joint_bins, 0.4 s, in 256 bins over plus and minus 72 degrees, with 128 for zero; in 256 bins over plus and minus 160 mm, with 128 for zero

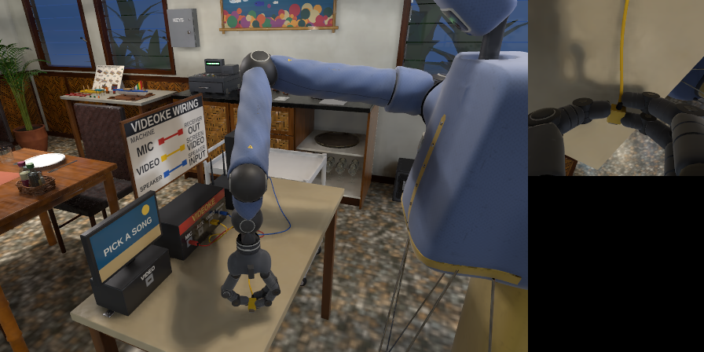R joints 101 -4 -115 104 -61 4 -4, 571 224 40, 0 2 -100, -93 -36 0, 11, tips 0 -17 157, 15 16 159, -15 17 160. Torso joints 680. Base. Camera 351 916 747, 22 -88 -42, -97 -23 -3

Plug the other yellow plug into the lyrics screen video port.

129 131 132 130 125 125 144 0 128 128 128 128 128 128 128 128 128 128 128 128 128
